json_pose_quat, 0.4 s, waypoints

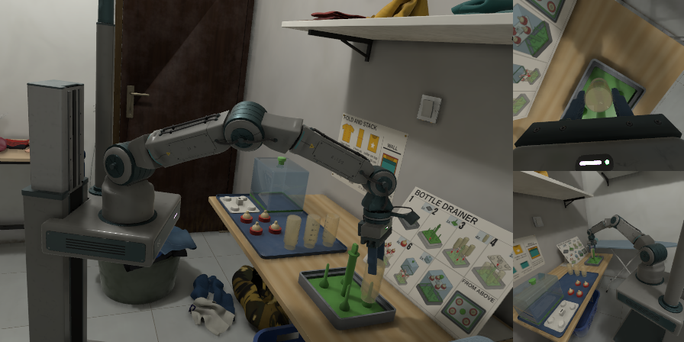R 756 -141 137, 16 -9 -98, -52 -85 0, 47. Base. Camera 421 -1071 625, 0 96 -29, 99 4 12
{"arm": {"position": [0.756, -0.141, 0.137], "rotation": [0.023, 0.958, -0.271, 0.089], "gripper": 0.047}, "base": [0.000, 0.000, 0.000]}

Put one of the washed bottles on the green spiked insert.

{"arm": {"position": [0.755, -0.141, 0.130], "rotation": [0.022, 0.959, -0.271, 0.083], "gripper": 0.037}}
